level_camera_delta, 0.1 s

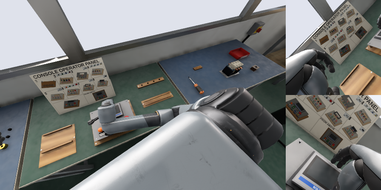R -214 625 276, 0 100 1, -38 -1 92, 70, tips 17 5 124, 28 91 125, 6 91 125, -16 90 121. L -530 425 29, 0 100 0, 14 0 -99, 19, tips 18 -21 108, 26 -70 109, 6 -44 75, -13 -40 67. Base. Head -33 57. Camera 715, 0 84 54, 100 0 0

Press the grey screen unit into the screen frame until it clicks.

R500501500500500500492t500508500i500497501m500498500r500498500 L500500500500500500501t501500500i500500500m500500500r500500500 B500500500 E500500
